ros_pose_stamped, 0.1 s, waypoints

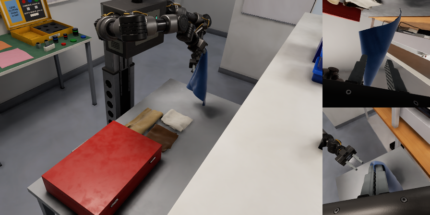R 494 29 403, 16 75 -64, 98 -21 0, 2. L 407 189 177, 50 -86 -9, 86 51 0, 36. Base. Camera 1027 -1113 941, -45 66 -60, 80 60 7
right_pose: {position: {x: 0.4937, y: 0.0289, z: 0.4027}, orientation: {x: -0.703, y: -0.571, z: -0.330, w: 0.265}}
right_gripper: {position: 0.0019}
left_pose: {position: {x: 0.4065, y: 0.1886, z: 0.1766}, orientation: {x: 0.365, y: 0.641, z: -0.337, w: 0.586}}
left_gripper: {position: 0.0363}
base: {forward: 0.0000, left: 0.0000, turn_left: 0.000}

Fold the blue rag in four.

right_pose: {position: {x: 0.4940, y: 0.0290, z: 0.4024}, orientation: {x: -0.703, y: -0.571, z: -0.330, w: 0.265}}
right_gripper: {position: 0.0004}
left_pose: {position: {x: 0.4072, y: 0.1893, z: 0.1760}, orientation: {x: 0.369, y: 0.638, z: -0.341, w: 0.583}}
left_gripper: {position: 0.0372}
base: {forward: 0.0001, left: 0.0000, turn_left: 0.000}
